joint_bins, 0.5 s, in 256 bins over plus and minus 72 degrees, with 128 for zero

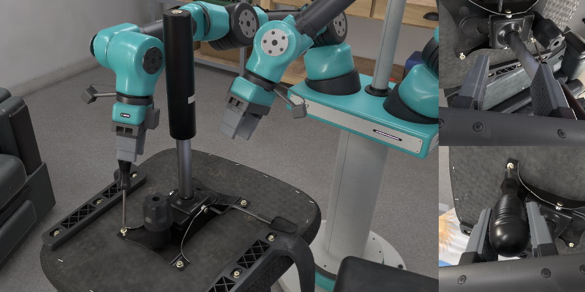R joints -5 73 18 161 -76 61, 890 -113 975, 25 4 -97, -81 -54 -23, 33. L joints -23 42 101 -56 24 -20, 720 16 1000, 47 -13 -87, 88 8 47, 49. Camera 1319 519 1450, -63 -57 -53, -67 74 0

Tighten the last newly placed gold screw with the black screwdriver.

128 128 127 128 128 30 0 128 128 128 128 128 128 133
